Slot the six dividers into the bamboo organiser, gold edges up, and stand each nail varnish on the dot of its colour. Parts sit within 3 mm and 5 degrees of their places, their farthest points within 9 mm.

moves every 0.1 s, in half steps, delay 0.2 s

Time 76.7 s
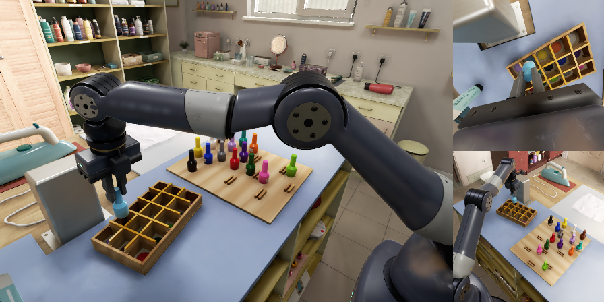C530 R439593359489599508561500579015e529532339

hold
R502508499
R500520500
R503536501
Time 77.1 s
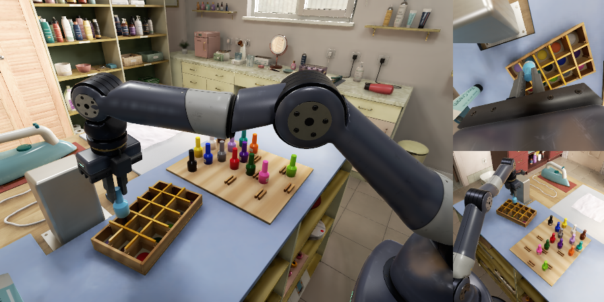C530 R440593359489599508561500579015e530531339

R503546501
R503540501
R502528499
R504518499
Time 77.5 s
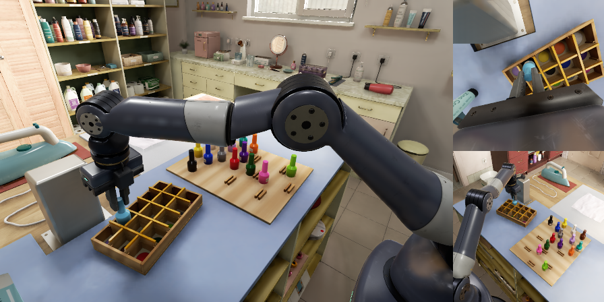C530 R439602359489599508561500579015e529533339

R504512499500500500515
R503504501
hold
hold
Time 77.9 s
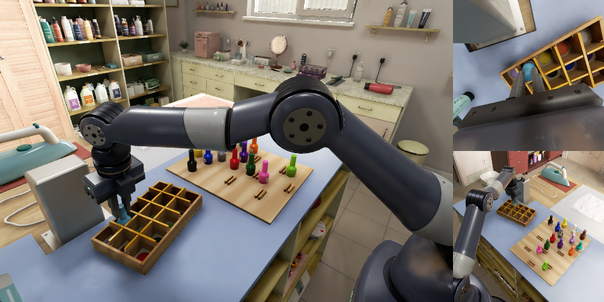C530 R439606359489599508561500579021e528534339

hold
hold
R504482499
R505462502
R509436514
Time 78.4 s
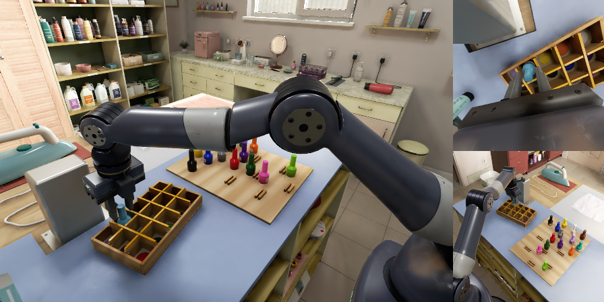C530 R439606359489599508561500579030e528534340

R519420531
R532426555500502500500
R543448576499504498500
R548470589497504497500
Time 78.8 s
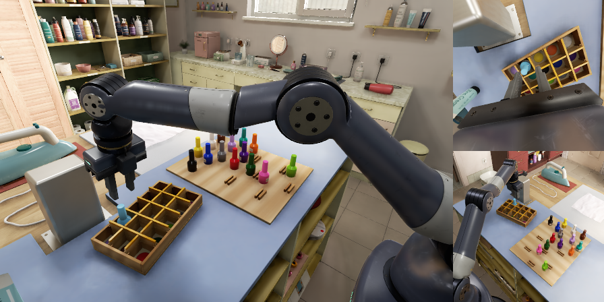C530 R442592364489599508561500579030e531530341

R549486593497504499500
R552494594499504498500
R554498594499506496500
R554500594497506497500
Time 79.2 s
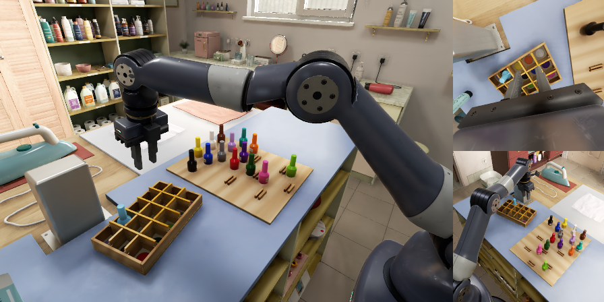C530 R452587384491599507564500577030e536526349

R552502594497506497500
R551506592497506497500
R551514592
R547526587499502498500
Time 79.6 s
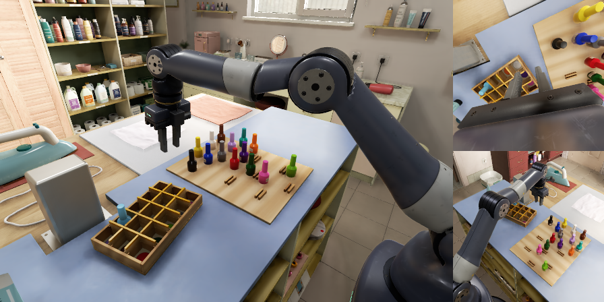C530 R463587405494600505567500574030e541526359

R541534577
R528538550500502500500
R514532523
R504518505
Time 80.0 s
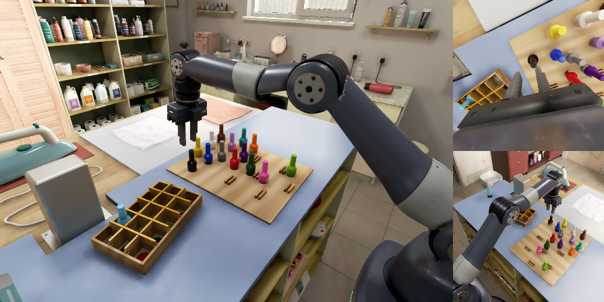C530 R472594423495600504568500573030e544530369

hold
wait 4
R501498497
hold
hold
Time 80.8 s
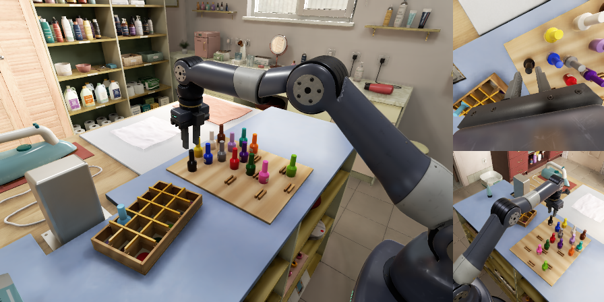C530 R473597424495600504569500573030e544531371

hold
R504506499
R504516499
R504528499
